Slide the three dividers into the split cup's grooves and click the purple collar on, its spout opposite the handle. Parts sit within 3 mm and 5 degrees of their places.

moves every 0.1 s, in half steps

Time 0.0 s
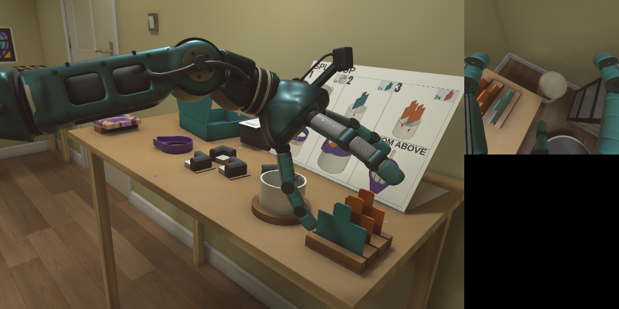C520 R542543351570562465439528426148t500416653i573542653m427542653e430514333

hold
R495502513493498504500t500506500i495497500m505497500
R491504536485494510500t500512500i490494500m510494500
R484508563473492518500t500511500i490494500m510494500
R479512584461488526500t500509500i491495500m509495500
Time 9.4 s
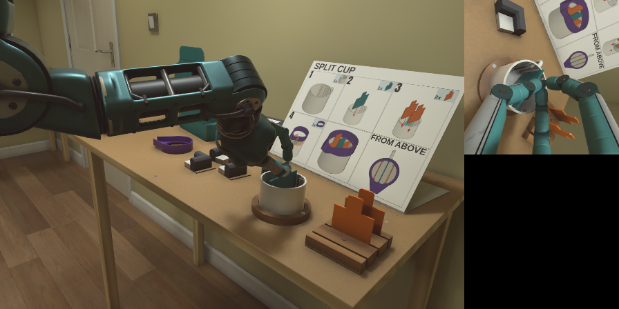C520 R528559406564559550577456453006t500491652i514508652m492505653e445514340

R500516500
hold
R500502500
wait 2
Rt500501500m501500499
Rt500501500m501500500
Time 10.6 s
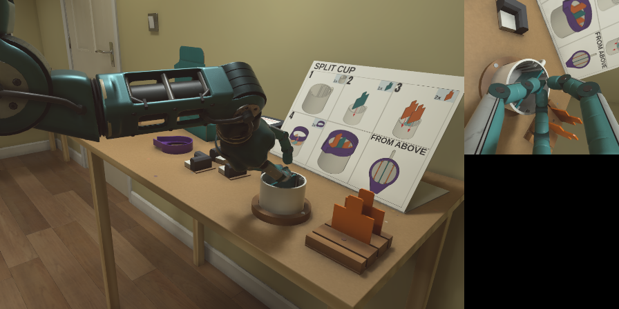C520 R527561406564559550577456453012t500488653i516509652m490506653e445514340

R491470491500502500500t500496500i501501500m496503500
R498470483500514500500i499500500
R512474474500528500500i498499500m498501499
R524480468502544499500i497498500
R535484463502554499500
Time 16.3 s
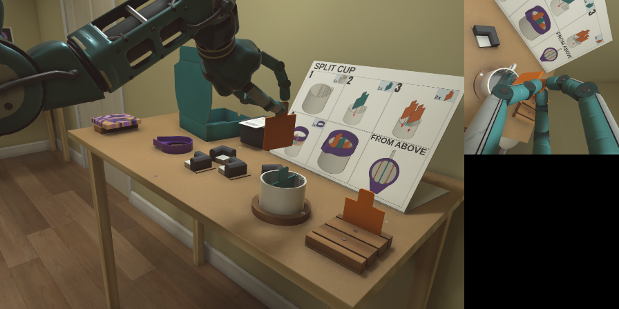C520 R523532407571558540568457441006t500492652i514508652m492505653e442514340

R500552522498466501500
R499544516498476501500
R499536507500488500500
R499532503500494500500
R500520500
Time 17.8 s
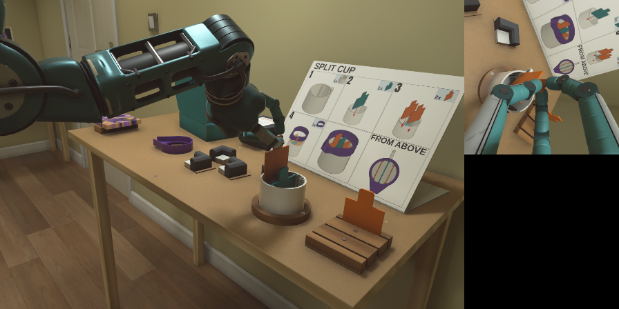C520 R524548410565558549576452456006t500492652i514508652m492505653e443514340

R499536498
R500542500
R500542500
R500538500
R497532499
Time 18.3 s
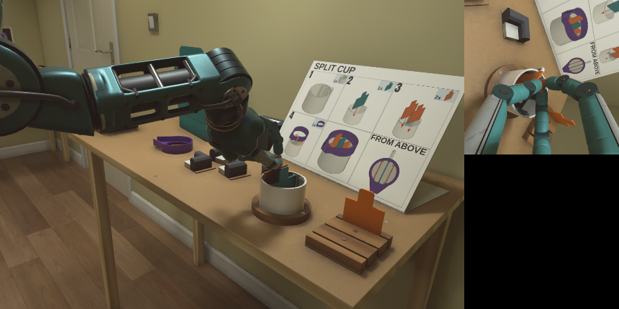C520 R524558410565558549576452456006t500492652i514508652m492505653e442514340

R498524501
R500516500
R500508500
hold
R500500500
hold
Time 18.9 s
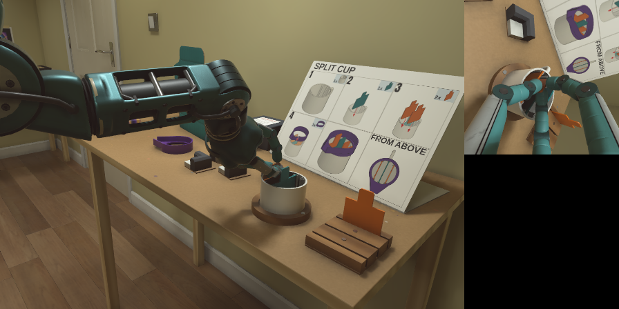C520 R523562410565558549576452456006t500492652i514508652m492505653e443514340

Rt500500501m501499499
Rt500500501m501500500
Rt500500499m499500500
Rt500499499i501501500
Rt500498499i502501500m498501500
Rt500497500i503502500m498501500
R498498501t500497500i503502500m496502500
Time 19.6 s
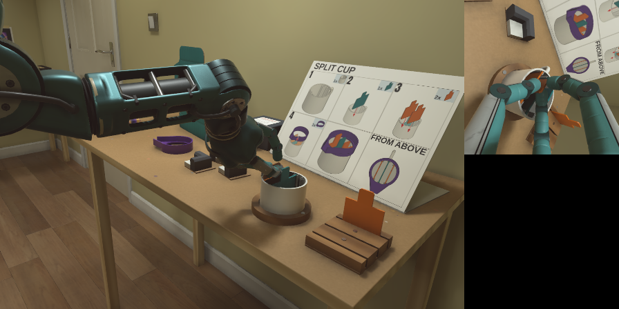C520 R523561410565558549576452456010t500489652i515509652m490506653e443514340

R492484497i501501500m496503500
R490470494500502500500i499500500m496502500
R499468489503514501500t500499500i497499500m498501500
R514470488503528501500t500497500i497498500
R527474487502544499500m500500499
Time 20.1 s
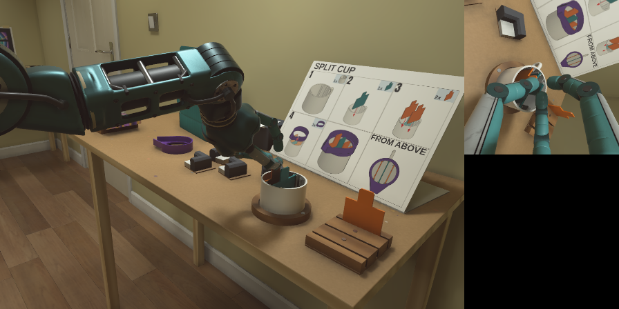C520 R523556408568558545573453450015t500486652i515509652m486508653e440514339

R538476486502554499500
R542478482504560498500
R545482474504562500500
R548494461504562500500
R549504454504564500500
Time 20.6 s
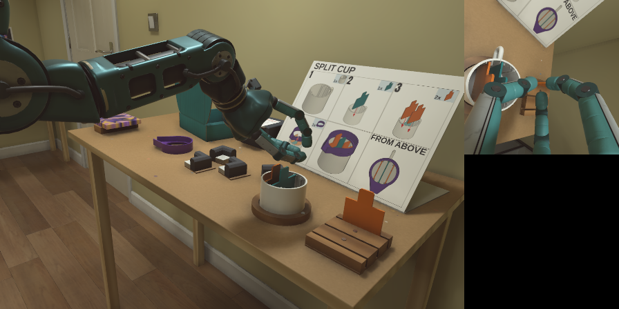C520 R535550400582557502534455418015t500484653i514508652m486508652e443514342

R549512463504564498500
R545516478504562498500
R546516489504562500500
R544516494504562500500
R540514496503556501500
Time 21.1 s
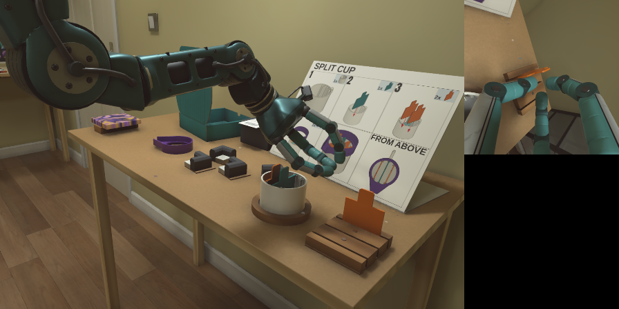C520 R547553393573557463487457410015t500484653i514508652m486508652e456510355

R536512496503548501500
R534516488504536498500
R532520480502526499500
R526522476503514501500
R521520479
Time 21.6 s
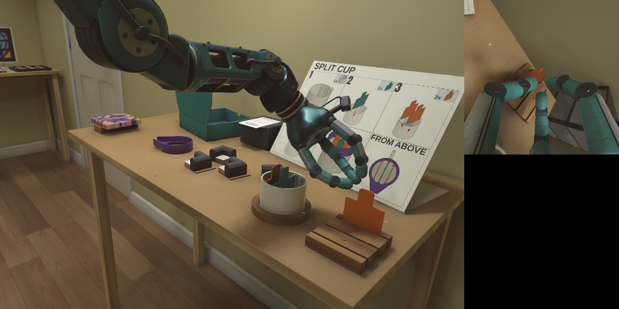C520 R556558389556557440456459420015t500484653i514508652m486508652e469501366

R517520480500500500500
R513516485
R507508492
R503502496
hold
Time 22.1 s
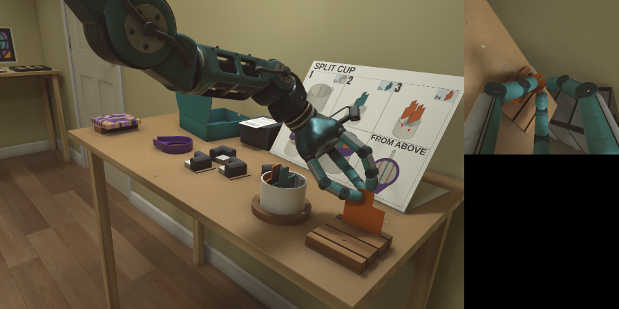C520 R559562385556557440456459420015t500484653i514508652m486508652e471500365

hold
Rt500503500m503498500
hold
Rt500503500
Rt500504500m503498500
hold
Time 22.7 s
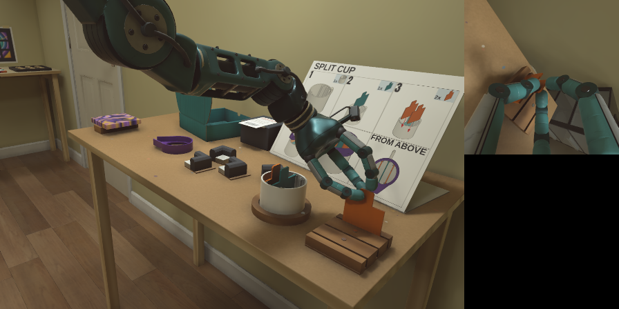C520 R559562385556557440456459420009t500489653i514508652m490506653e471501365

Rt500504500m503498500
hold
Rm503498500
Rt500503499m504498499
Rt500504499
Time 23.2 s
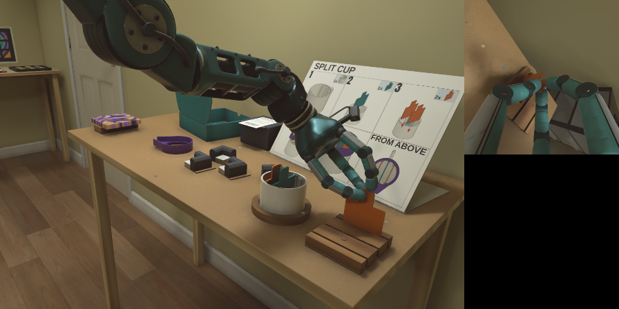C520 R559562385556557440456459420007t500491653i514508652m491505654e471501365

Rt500505498m505497498
Rm505497497
R500496500t500505497
R500480500
R500460500
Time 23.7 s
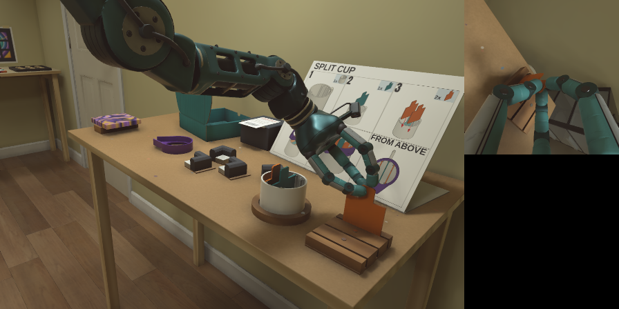C520 R559559385556558440456459420006t500492653i514508652m492505653e470501365

R500438500
R498422501500498500500
R489414505500484500500
R478422509497470499500
R469450513496454500500
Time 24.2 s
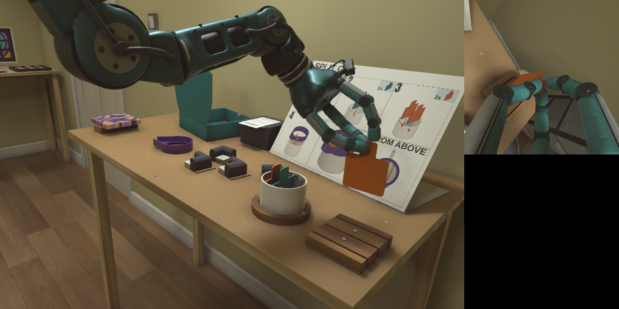C520 R556539387565557450470459414006t500492652i514508652m492505653e464506360

R463480516496444500500
R461496517496440500500
R461498517496440500500
R462498518497438499500
R462500518497438499500
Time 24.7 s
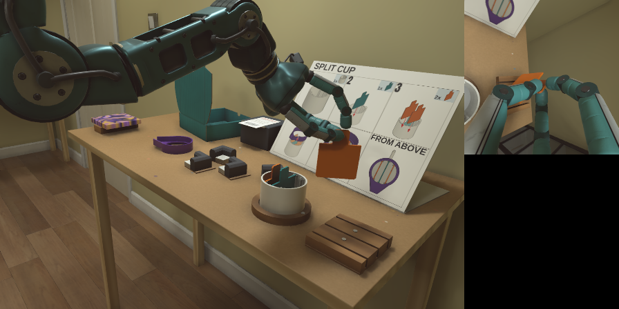C520 R546538393582556490520456412006t500492652i514508652m492505653e451512347

R464500518496438500500
R464498518496438500500
R465496519497438499500
R467498519497440499500
R470498517497446499500
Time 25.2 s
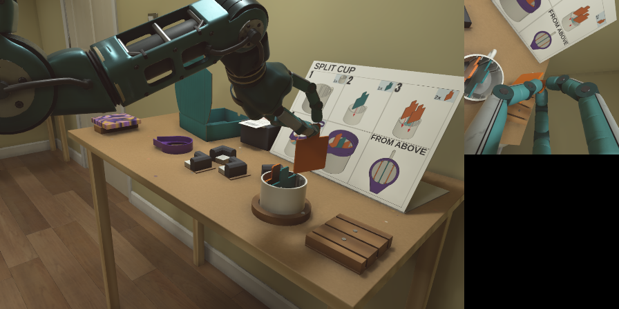C520 R536538399575556534563453438006t500492652i514508652m492505653e446514341

R474498515498454501500
R481504511498464501500
R487512509498474501500
R491522504498484501500
R496526502
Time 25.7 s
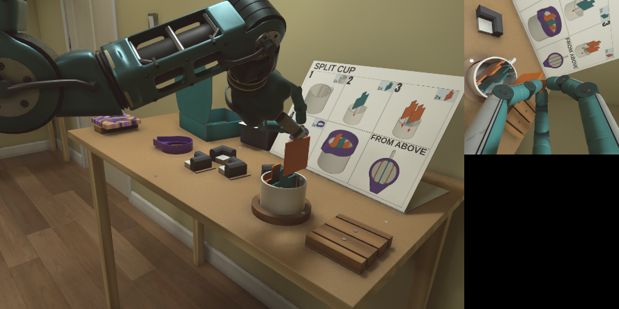C520 R532541402564557551577453456006t500492652i514508652m492505653e448513341

R500520500
R500508500
hold
hold
R497506499497494499500
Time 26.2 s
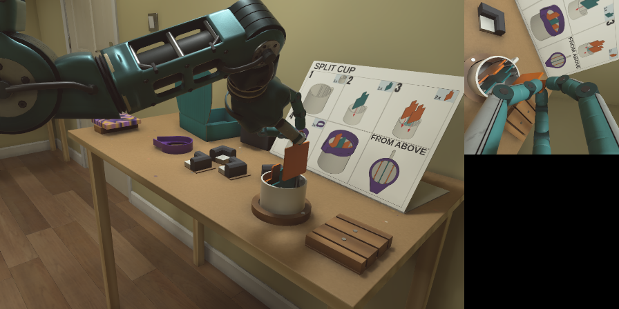C520 R532542402564557551577453457006t500492652i514508652m492505653e448513341

R496514500497490499500
R498518501500492500500
R500520500
R502520499
R499524498
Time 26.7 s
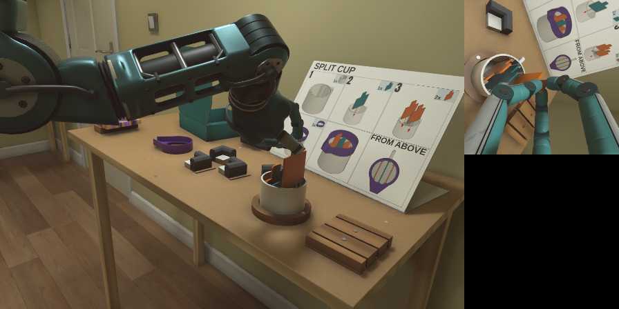C520 R531548402561557554579453461006t500492652i514508652m492505653e448513340

R499532498
R500538500501500502500
R500540500504498505500
R502538499508498507500
R503532496505498506500
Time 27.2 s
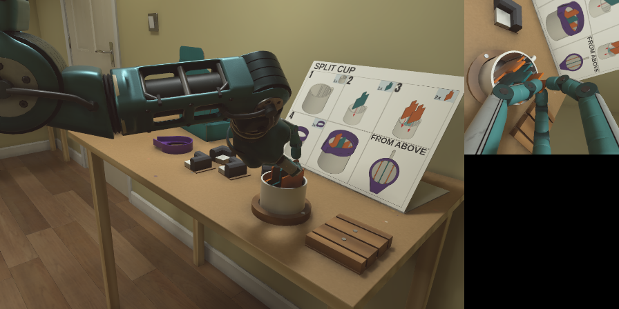C520 R531558402559558557581457460006t500492652i514508652m492505653e449513340

R501524497504500505500
R500518500
R500514500
hold
hold
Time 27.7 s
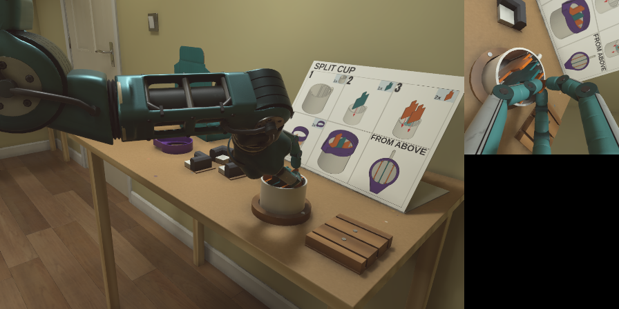C520 R531561402558557558581459459006t500492652i514508652m492505653e450513340

hold
Rt500499500m501500500
Rt500501500
Rt500499500i501501500m499500500
Ri502501500m499501500
Rt500498499i503502500m498501499
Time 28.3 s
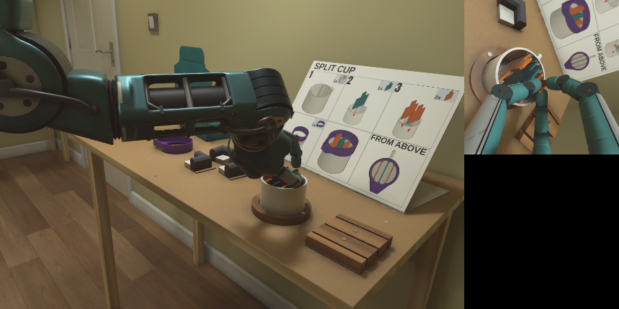C520 R531561402558558558581459459008t500490653i514508652m490506654e450513340

R501498497t500497499i503502500m497502499
R497486495t500496500
R491474491500498500500t500496500i499500500
R489472492495488494500t500497500i498499500m497502500
R488476495489476487500i497498500m498501500
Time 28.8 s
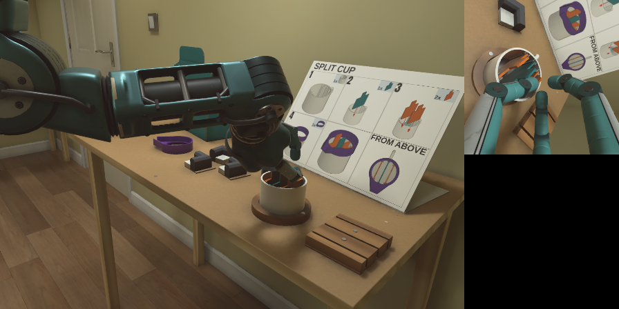C520 R530557400557558559582457463016t500485652i516509652m487507653e449513340

R489482501484462481500
R488488503479450475500
R489490505474442470500
R487490506474440470500i500500501
R485488510474440470500
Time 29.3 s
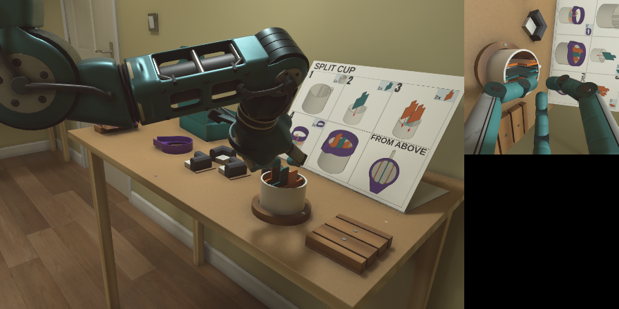C520 R526553401541559570576435510016t500484652i514508652m486508653e453512342

R484490512473442468500
R483492515476444469500
R481496516478448473500
R484496517480454477500
R486498516484462481500
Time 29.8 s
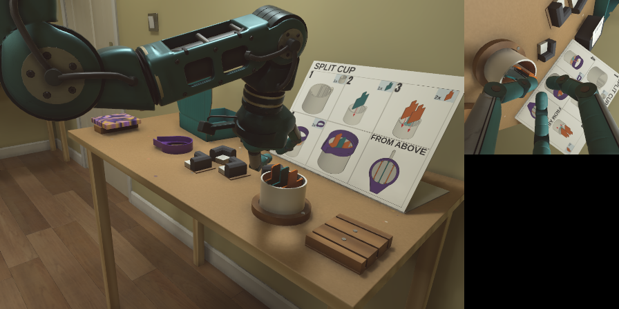C520 R521552405521566572540427555016t500484652i514508653m486508653e457511346

R489500514488472486500
R490500512490480489500
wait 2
R500500500500500500500
hold
B500500501
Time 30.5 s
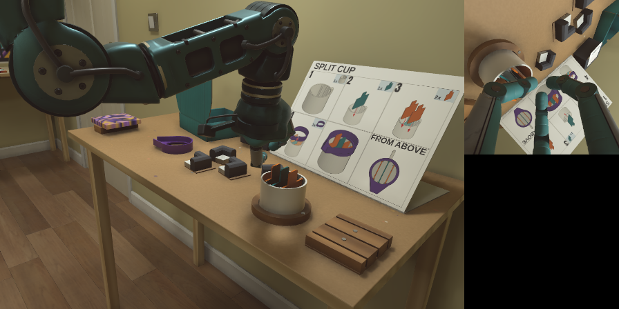C520 R519552407515570570525429566016t500484652i514508653m486508653e457511347

B500500509
B500500525
B500500544
R499500503 B500500557
R497500504 B500500565
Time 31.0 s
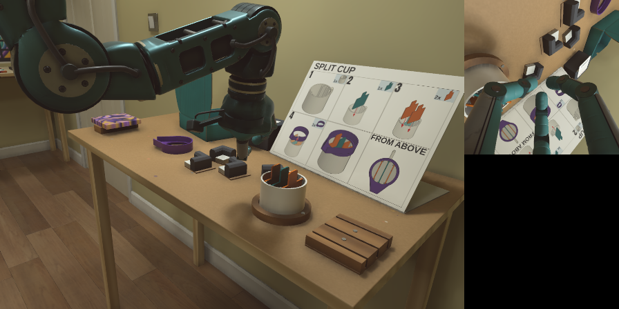C520 R511552416509570571519429567016t500484652i514508653m486508653e455511352

B500500566
B500500563
B500500553
B500500539
R502500499 B500500521
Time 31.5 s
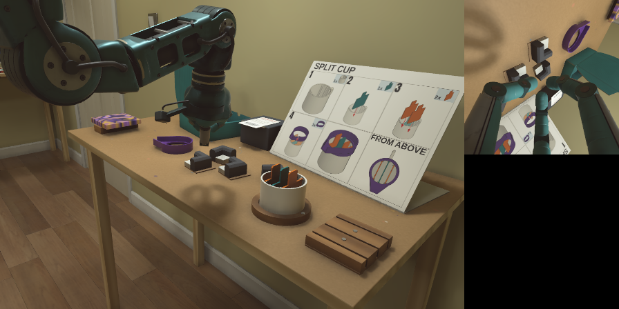C520 R488552436492570571503429570016t500484652i514508653m486508653e449511359

B502500509
R504500498 B509500512
R504500498 B519500525
R504502503 B529501541
R504504507 B537502554
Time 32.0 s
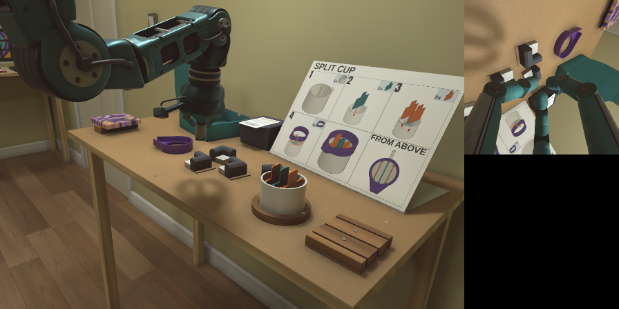C520 R484551445487569571497428570016t500484652i514508653m486508653e451511367

R502504508 B544503564
B549503569
R496500502 B552503573
B553504575
B552504575
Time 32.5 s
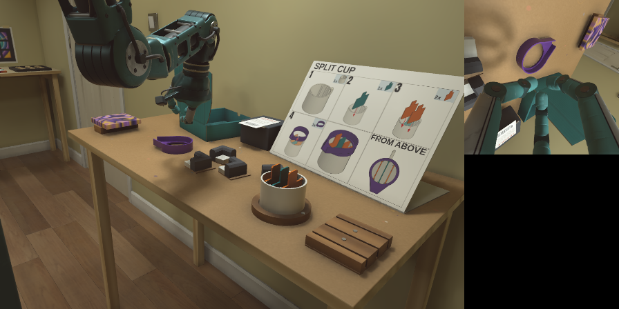C520 R469552479469570565479429567016t500484652i514508653m486508653e457511394

B548503568
B543503560
B536502551
B528502540
R500498496 B519501526
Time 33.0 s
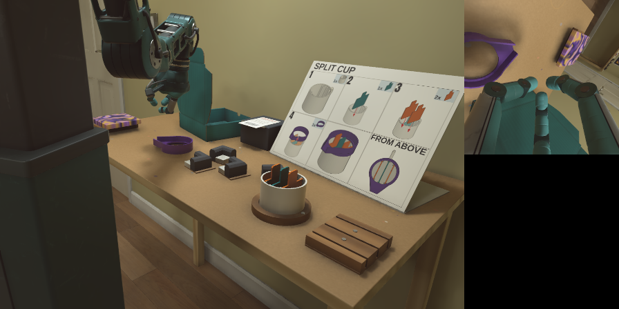C520 R451552502456570557466429562016t500484652i514508653m486508653e457511417

B509501511
R505496496
hold
hold
R498500501
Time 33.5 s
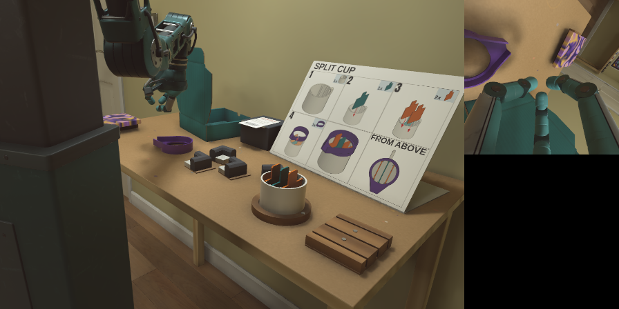C520 R449552504455570556464429560016t500484652i514508653m486508653e457511419

hold
hold
hold
hold
R493498499498490492500t500498501i501501500m499501500 B500500500
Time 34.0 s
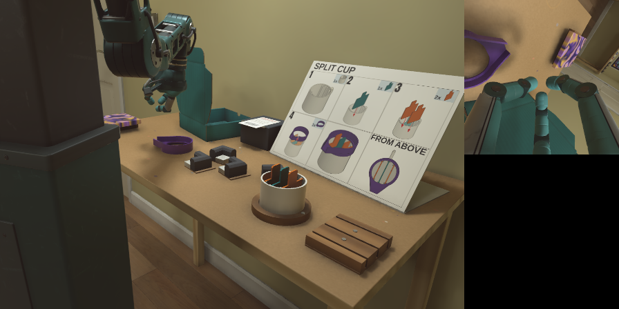C520 R448552505454570555464429560016t500484652i514508653m486508653e457511419

R487498500497480479500t500492501i506503500m494503500
R482500500494470470500t500487500i511506500m489506500
R486504498491462464500t500484500i514508500m486508500
R505512493489456459500t500483500i516509500m484509500
R527518487486456458500t500483500i516509500m484509500
